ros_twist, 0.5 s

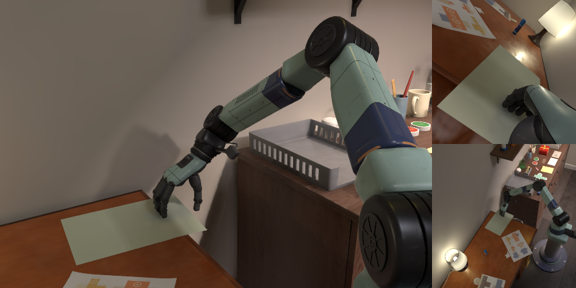R 619 40 761, 1 8 -100, 5 100 8, 74, tips 15 3 125, 20 92 125, 5 91 125, -12 92 122, -28 93 108. Camera -248 457 1278, 81 -49 -34, -52 -85 -1

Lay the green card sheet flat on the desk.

twist: {linear: {x: 0.002, y: 0.003, z: -0.017}, angular: {x: 0.66, y: -0.05, z: -0.03}}
gripper: {position: 0.069}
thumb: {thumb_x: 0.001, thumb_y: 0.011, thumb_z: 0.000}
index: {index_x: 0.002, index_y: -0.008, index_z: 0.000}
middle: {middle_x: 0.000, middle_y: 0.000, middle_z: -0.003}
ring: {ring_x: 0.000, ring_y: -0.015, ring_z: 0.000}
little: {little_x: 0.000, little_y: -0.013, little_z: 0.003}
